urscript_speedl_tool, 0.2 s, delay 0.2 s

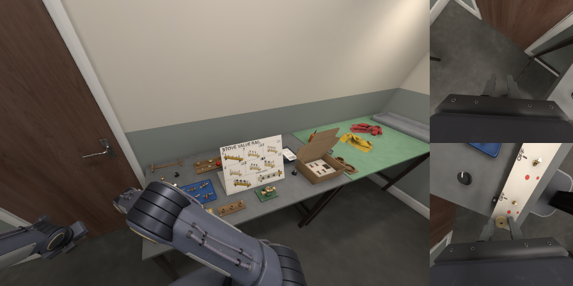R -308 702 273, 0 100 1, 75 0 -66, 31. L -552 667 206, -30 92 24, 64 0 77, 24. Base. Head -20 39. Camera 798, 0 62 78, 100 0 0

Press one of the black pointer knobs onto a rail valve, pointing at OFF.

speedl(in_tool([0.015, -0.004, -0.042, 0.03, 0.00, -0.04]), a=5) # right
rq_move(182) # right
speedl(in_tool([-0.002, 0.018, -0.001, -0.04, 0.01, 0.03]), a=5) # left
rq_move(193) # left
set_base([0.000, 0.000, 0.00])
set_head([0.00, 0.00])
